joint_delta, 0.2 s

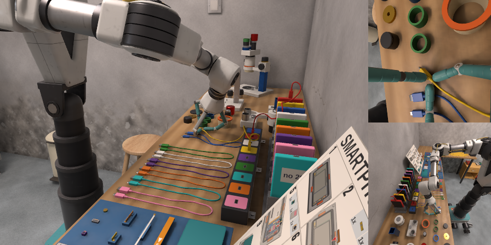R joints 84 10 -107 94 107 -54 121, 426 190 -6, -34 37 -87, 59 -64 -50, 12, tips 0 -12 167, 11 6 167, -11 7 167. Torso joints 376. Base. Camera 611 -766 409, -23 90 -36, 97 25 -1

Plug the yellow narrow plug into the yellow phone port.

R496496497496498504499501t500499500i500500500m500500500 B500500500
